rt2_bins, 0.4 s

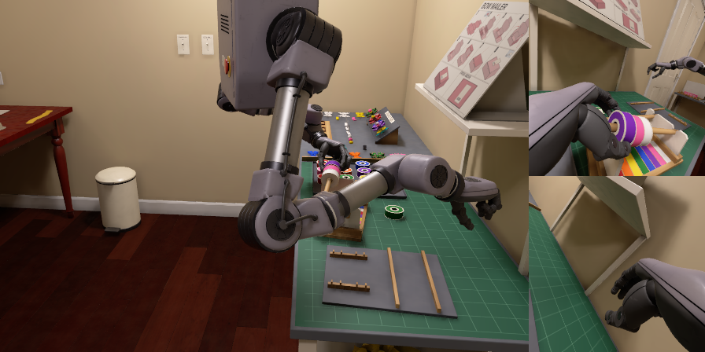R 410 -310 217, 42 0 -91, 88 25 41, 30, tips 15 24 124, 22 69 125, 5 69 126, -11 40 66, -27 38 59. L 299 263 132, -32 -76 -56, -82 52 -25, 52, tips 14 -14 124, 23 -80 125, 5 -81 125, -12 -43 56, -28 -40 51. Base. Camera -234 -1056 670, 20 90 -38, 98 -22 0

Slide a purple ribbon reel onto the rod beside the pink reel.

0 128 128 128 128 128 128 177 128 128 128 128 128 128 128 128 128 128 128 128 128 128 128 128 128 126 127 128 129 154 128 140 130 129 123 129 128 122 129 128 128 128 128 128 128 128 128 128
